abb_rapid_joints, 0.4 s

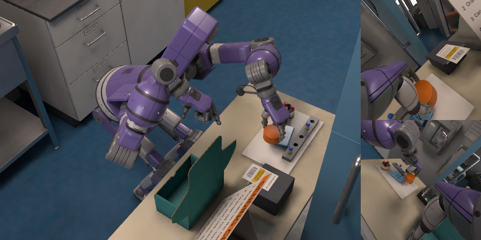R joints 165 53 -53 106 104 -112 40, 449 -204 210, 0 0 -100, 94 34 0, 72, tips 15 -12 123, 16 106 124, 6 44 74, -10 40 66. L joints 155 14 -74 80 77 -91 50, 631 -41 107, 0 0 -100, -96 27 0, 37, tips 15 -11 124, 15 -82 125, 6 -44 65, -10 -42 57. Torso joints 108. Base. Camera 1037 -1003 1275, -44 52 -73, 80 60 -6
T_ROB_R: MoveAbsJ [164.6,53.5,-53.1,105.9,103.7,-112.4,40.2], vmax, fine, tool0;
T_ROB_R: g_MoveTo 72.0;
T_ROB_R: Set_thumb [15.1,-12.2,123.0];
T_ROB_R: Set_index [15.6,105.5,123.8];
T_ROB_R: Set_middle [5.9,43.9,73.9];
T_ROB_R: Set_ring [-10.2,39.8,66.5];
T_ROB_L: MoveAbsJ [155.2,14.1,-73.8,79.7,76.8,-90.6,50.0], vmax, fine, tool0;
T_ROB_L: g_MoveTo 36.7;
T_ROB_L: Set_thumb [14.6,-11.1,124.4];
T_ROB_L: Set_index [14.5,-81.8,125.2];
T_ROB_L: Set_middle [6.2,-43.8,64.8];
T_ROB_L: Set_ring [-9.9,-41.6,57.1];
Set_torso [108.1];
Set_base [0.0,0.0,0.0];

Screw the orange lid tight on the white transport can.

T_ROB_R: MoveAbsJ [164.7,53.4,-53.0,105.8,103.7,-112.4,40.2], vmax, fine, tool0;
T_ROB_R: g_MoveTo 71.8;
T_ROB_R: Set_thumb [14.9,-12.0,123.1];
T_ROB_R: Set_index [15.8,105.6,124.2];
T_ROB_R: Set_middle [6.0,43.9,73.8];
T_ROB_R: Set_ring [-10.2,39.8,66.4];
T_ROB_L: MoveAbsJ [156.9,22.9,-73.8,89.1,74.6,-102.7,66.9], vmax, fine, tool0;
T_ROB_L: g_MoveTo 21.9;
T_ROB_L: Set_thumb [17.2,-45.3,117.4];
T_ROB_L: Set_index [18.4,-48.0,117.3];
T_ROB_L: Set_middle [6.2,-44.8,62.9];
T_ROB_L: Set_ring [-9.9,-42.8,55.7];
Set_base [-0.2,0.0,0.0];
